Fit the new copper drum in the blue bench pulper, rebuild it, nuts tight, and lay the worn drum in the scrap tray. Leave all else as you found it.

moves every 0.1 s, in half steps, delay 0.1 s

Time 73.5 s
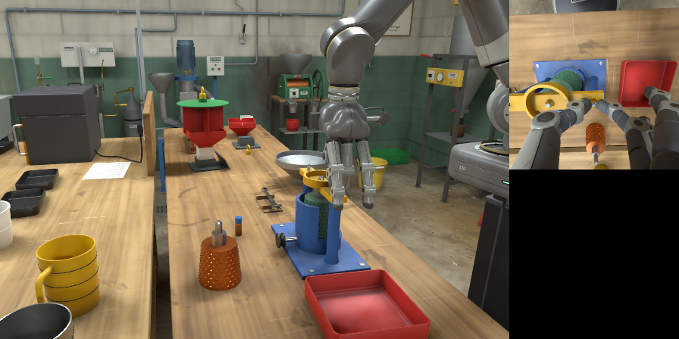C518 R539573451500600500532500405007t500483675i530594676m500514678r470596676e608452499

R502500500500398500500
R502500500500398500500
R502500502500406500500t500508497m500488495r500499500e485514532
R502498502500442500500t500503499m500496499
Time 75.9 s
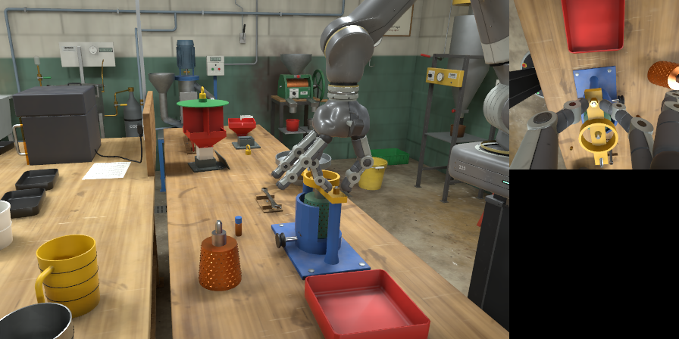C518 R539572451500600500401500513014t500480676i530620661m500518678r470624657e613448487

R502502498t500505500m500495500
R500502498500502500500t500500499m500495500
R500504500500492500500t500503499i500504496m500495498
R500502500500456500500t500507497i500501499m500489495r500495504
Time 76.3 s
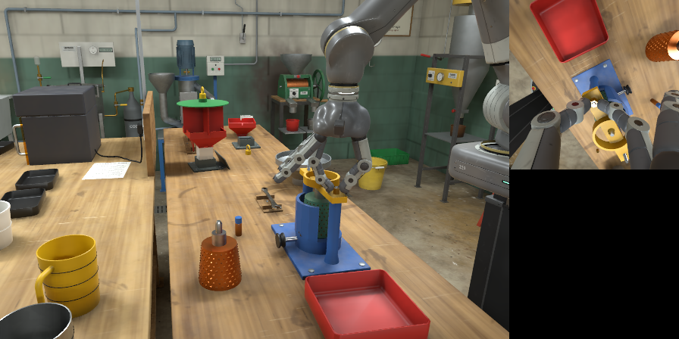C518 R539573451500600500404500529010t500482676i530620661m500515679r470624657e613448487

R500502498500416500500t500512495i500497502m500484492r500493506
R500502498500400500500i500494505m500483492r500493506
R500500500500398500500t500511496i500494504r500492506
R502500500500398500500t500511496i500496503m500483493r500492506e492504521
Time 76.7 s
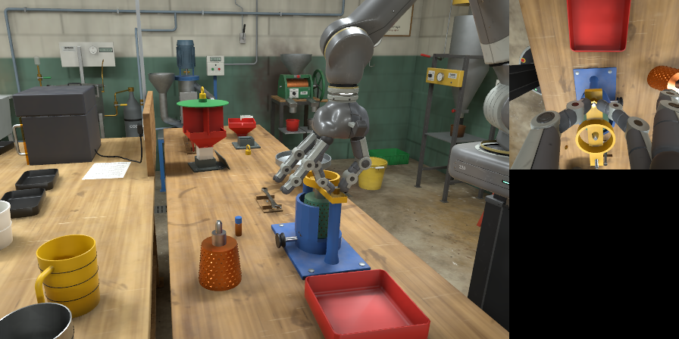C518 R539573451500600500403500478007t500483675i530614666m500514678r470619662e612449489

R502500498500398500500i500497502r500492506
R502500500500398500500i500495503r500492505
R502500498500396500500i500497502r500492505
R502502498500398500500i500497502r500494504
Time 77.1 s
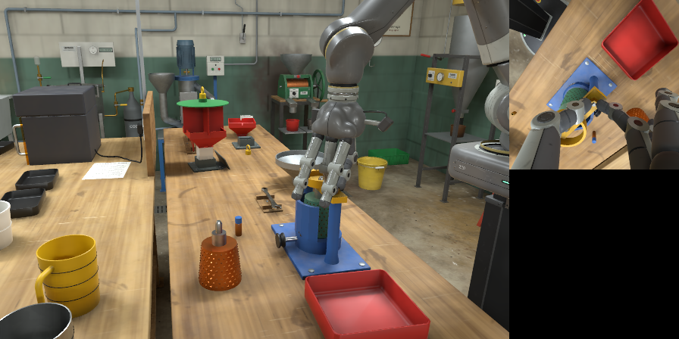C518 R539573451500600500456500410007t500484675i530608670m500514678r470607670e610450494

R502502500500398500500i500496502r500493504e489508527
R502500500500398500500i500498501r500496502
R502500500500398500500i500498501r500498501
R502502500500398500500i500497502r500498501
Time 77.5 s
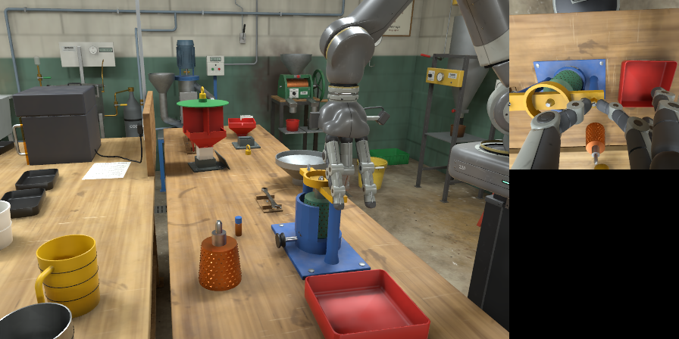C518 R539573451500600500523500403007t500483675i530604672m500514678r470601674e608451498

R502502500500398500500
R502502502500398500500e486514534
R502502502500406500500i500500499
R502502502500442500500
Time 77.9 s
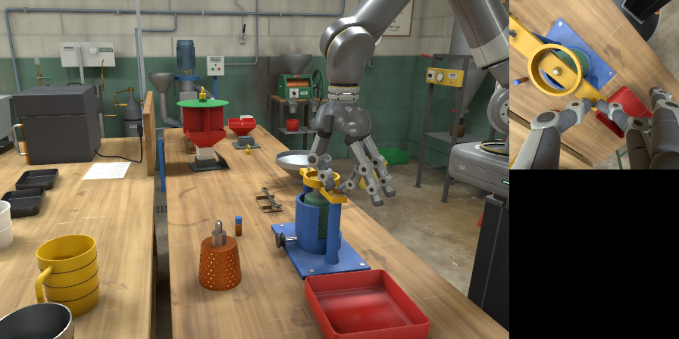C518 R539573451500600500585500448007t500483675i530602674m500514678r470599675e606453504

Ri500499500r500499500
Ri500495502
hold
Rt500508497i500497501m500487495r500499501
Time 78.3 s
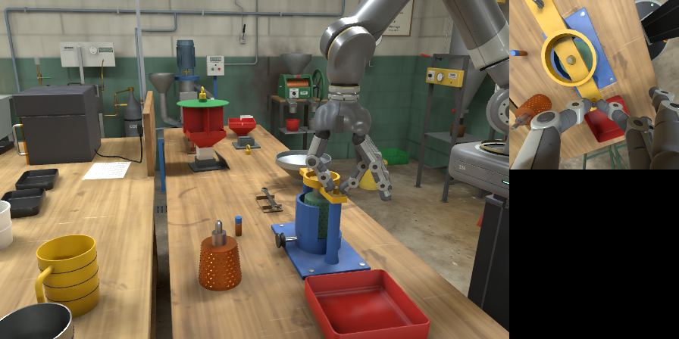C518 R539573451500600500596500472007t500483675i530600674m500514678r470598675e605455507

R502500500t500503499i500502499m500495498r500499500
Rt500499500i500504498m500501500r500500501
R500498502t500498500m500502500r500501500
R500496502500508500500t500497500m500503500
R500498500500544500500t500496500m500504500
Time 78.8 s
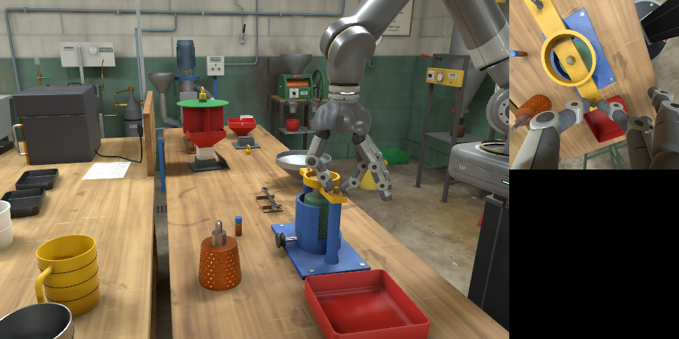C518 R539572451500600500595500470011t500481676i530600674m500516678r470599675e605454506

R500500498500582500500t500496500i500512493m500505500r500511493
R500498498500598500500i500515491r500513492
R500498498500602500500t500498500i500516490m500503500r500520487
R500500500500602500500i500513490
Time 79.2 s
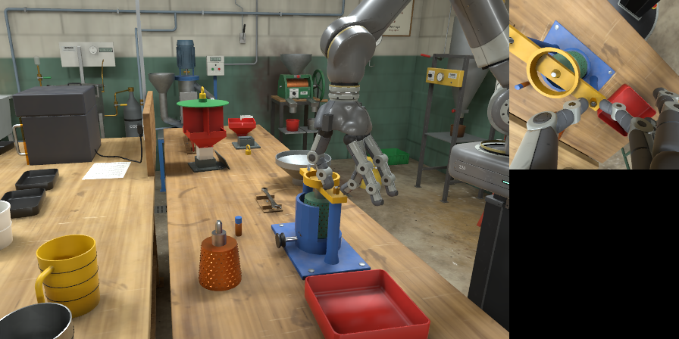C518 R539572451500600500561500421020t500477676i530612667m500520678r470609669e608451500

R498500500500602500500i500509493r500512490e508494479
R498500500500602500500i500506495r500507494
R498500500500602500500
R500498500500602500500i500501499
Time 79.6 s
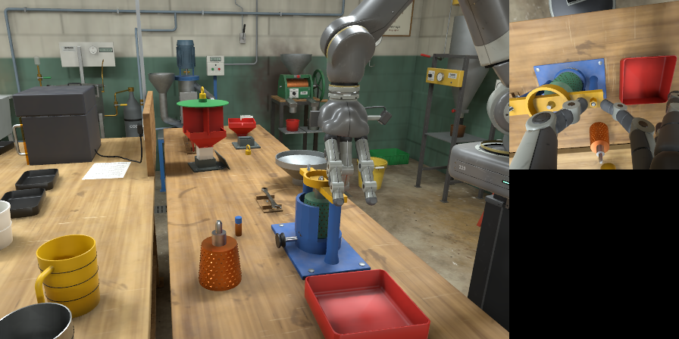C518 R539572451500600500497500400022t500476676i530624658m500521678r470622659e610450496

R500500500500602500500r500501499
R500500502500602500500
R498500502498600500500i500502498
R500500500498600500500
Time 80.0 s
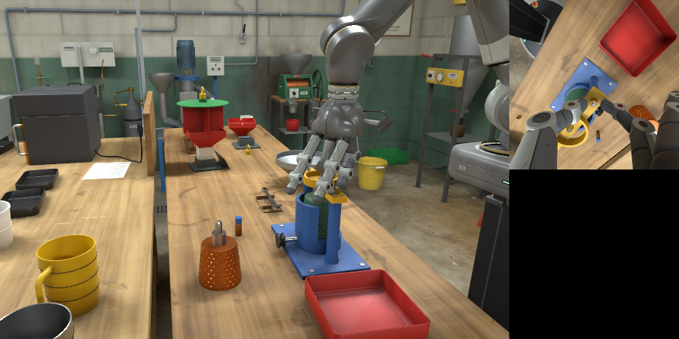C518 R539572451500600500420500439022t500476676i530623659m500522678r470624657e612449490

R500500500500602500500t500504500i500502498m500496500e505498489
R500500500500602500500t500505500m500495500
R500502502500594500500t500505500m500495500
R500502500500558500500t500505500m500495500
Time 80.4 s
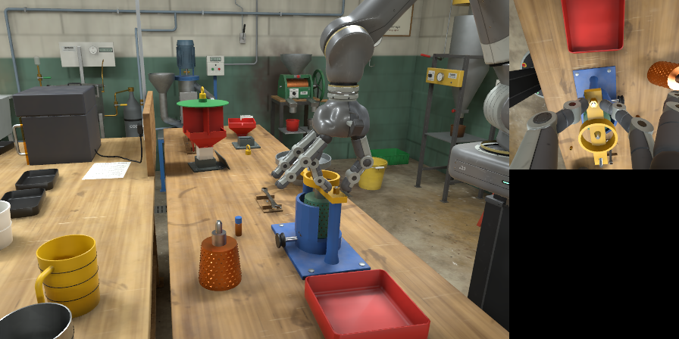C518 R539572451500600500401500512015t500480676i530622659m500518678r470624657e613448487

R500502500500520500500t500505500m500495500
Rt500501500m500495500
R500502500500492500500t500503499m500496499
R500504500500456500500t500507497i500499500m500490495r500495504
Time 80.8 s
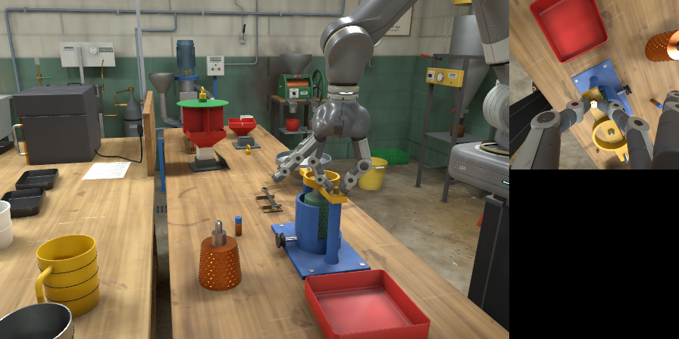C518 R539573451500600500404500530010t500482676i530622659m500515679r470624657e613448487

R500504500500416500500t500511495i500496504m500484492r500493506
R500502500500398500500t500512495i500493506m500483492r500492506
R500500500500396500500i500493505r500492506e490504521
R500500500500398500500i500493505r500492506
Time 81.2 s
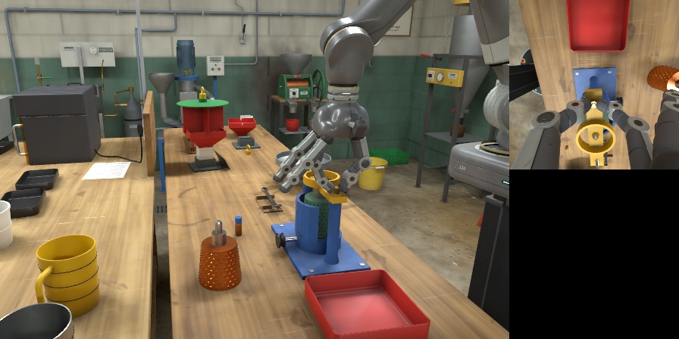C518 R539573451500600500405500468007t500483676i530616664m500514678r470617663e612449490

R500502500500398500500i500493505r500492505
R500502500500398500500i500493505r500492505
R500500500500398500500r500492505
R500500500500396500500i500498501r500492505
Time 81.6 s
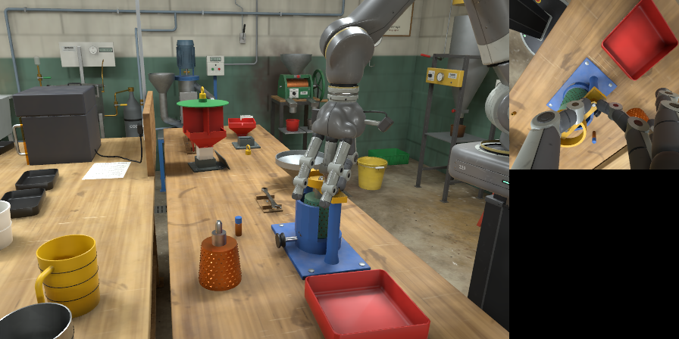C518 R539573451500600500447500415007t500483675i530609670m500514678r470608669e610450493

R502502500500398500500i500501499r500492505e489508527
R502502500500398500500r500491504
R500500500500398500500i500498501
R502500500500398500500
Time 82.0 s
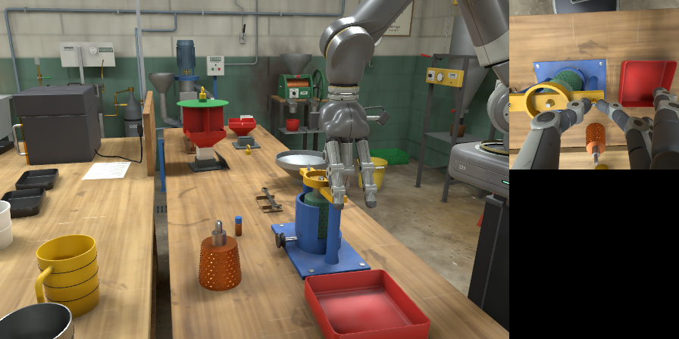C518 R539573451500600500523500403007t500483675i530607671m500514678r470599674e608451498

R502502500500398500500i500496502r500499501
R502502500500398500500i500496502e486514534
R502500500500406500500t500508497i500498501m500488495
R502500500500442500500t500503499i500501499m500496499
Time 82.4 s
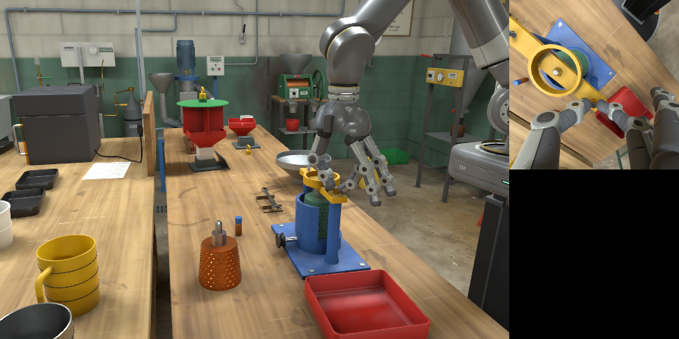C518 R539573451500600500585500447007t500483676i530603673m500514678r470595676e606454504

R502500500500480500500t500499500i500503499m500501500r500500499
R500498500t500498500m500502500
R500496500500508500500t500497500i500501500m500503500
R500498500500544500500t500496500m500504500
